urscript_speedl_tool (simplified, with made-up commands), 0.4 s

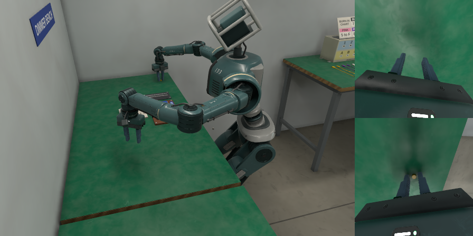R -141 744 1868, 0 100 1, 87 -1 49, 22. L -210 667 973, -1 100 0, -95 -1 31, 44. Base. Camera 1560, -1 50 87, 100 2 0

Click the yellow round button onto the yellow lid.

right: speedl(in_tool([0.001, 0.000, 0.000, 0.00, 0.00, 0.00]), a=5)
right: rq_move(237)
left: speedl(in_tool([0.000, 0.000, 0.000, 0.00, 0.00, 0.00]), a=5)
left: rq_move(154)
set_base([0.000, 0.000, 0.000])
